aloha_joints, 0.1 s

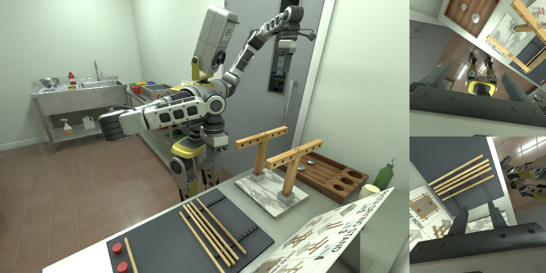R joints 110 83 -94 127 -78 101 -13, 317 -331 245, 0 0 -100, -85 53 0, 43. L joints 157 22 -126 79 -32 103 -137, 380 136 501, 0 0 -100, 0 -100 0, 110. Torso joints 480. Base. Camera 604 -780 602, -52 73 -44, 81 58 0
[2.745, 0.380, -2.197, 1.373, -0.553, 1.789, -2.391, 1.00, 1.925, 1.450, -1.638, 2.211, -1.365, 1.771, -0.235, 0.39, 0.480, 0.000, 0.000, 0.000]

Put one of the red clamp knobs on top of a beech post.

[2.745, 0.379, -2.197, 1.373, -0.554, 1.789, -2.390, 1.00, 1.869, 1.625, -1.649, 2.189, -1.461, 1.762, -0.422, 0.39, 0.480, 0.000, 0.000, 0.000]
